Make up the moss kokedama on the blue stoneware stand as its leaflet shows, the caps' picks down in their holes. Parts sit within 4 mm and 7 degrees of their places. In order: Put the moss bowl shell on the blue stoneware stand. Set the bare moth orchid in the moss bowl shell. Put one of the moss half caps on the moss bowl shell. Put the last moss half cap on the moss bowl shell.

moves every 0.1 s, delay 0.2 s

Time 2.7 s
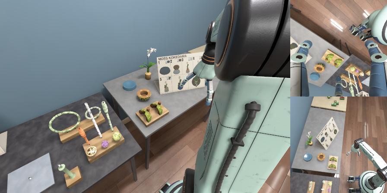C543 R563597365501600500427501432142t500418647i571541647m429541647e535512285

hold
R500497500
R499489501e501489500
R499481501e501478500
R499478502e502473500
R499484501500500500500e502476501
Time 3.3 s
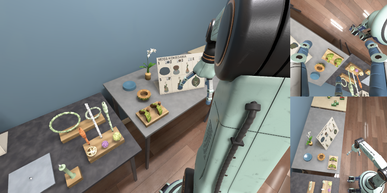C543 R562596365500600501427501432142t500418647i571541647m429541647e535513285

R501491499e502484501
R502498498
hold
R501499498500500500500
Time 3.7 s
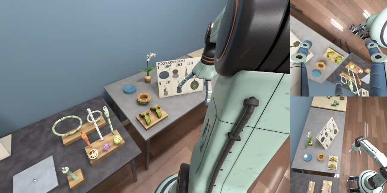C543 R562598365500600501427501432142t500418647i571541647m429541647e536511285

hold
hold
hold
B500498500
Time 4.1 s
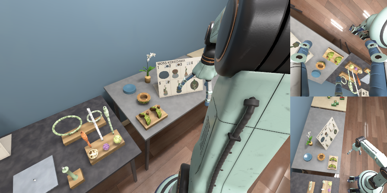C543 R562598365500600501427501432142t500418647i571541647m429541647e536511286

B500495500
B500492500
B501489500
B501486500
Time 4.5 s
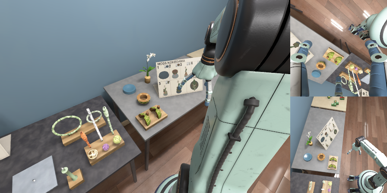C543 R562598365500600501427501432142t500418647i571541647m429541647e536511285

B501484500
B501481500
B501479500
B501477500
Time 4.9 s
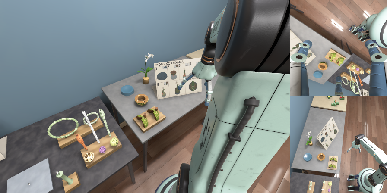C543 R562598365500600501427501432142t500418647i571541647m429541647e535511285

B501475501
B501473501
B501470500
B501469500
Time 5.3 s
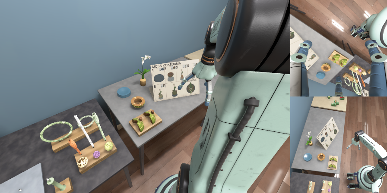C543 R562598365500600501427501432142t500418647i571541647m429541647e535511284

B502467500
B502465500
B502465500
B501464501
